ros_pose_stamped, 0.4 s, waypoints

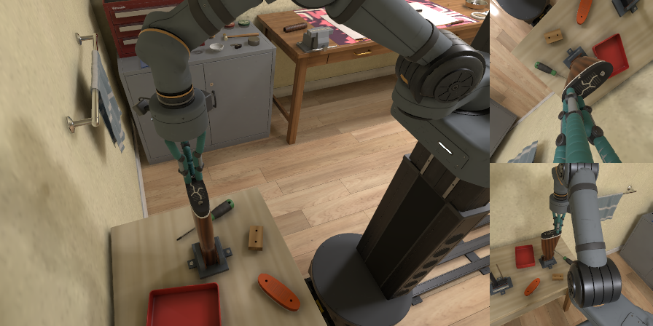R 650 -48 285, -1 0 -100, -9 100 0, 14. Base. Camera 656 417 777, -19 -68 -71, -96 27 0
pose: {position: {x: 0.6499, y: -0.0484, z: 0.2846}, orientation: {x: 0.047, y: -0.999, z: -0.002, w: 0.004}}
gripper: {position: 0.0136}
base: {forward: 0.0000, left: 0.0000, turn_left: 0.000}

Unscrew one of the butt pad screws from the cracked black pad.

pose: {position: {x: 0.6499, y: -0.0488, z: 0.2846}, orientation: {x: -0.088, y: -0.996, z: -0.003, w: 0.004}}
gripper: {position: 0.0000}
base: {forward: 0.0004, left: 0.0000, turn_left: 0.001}
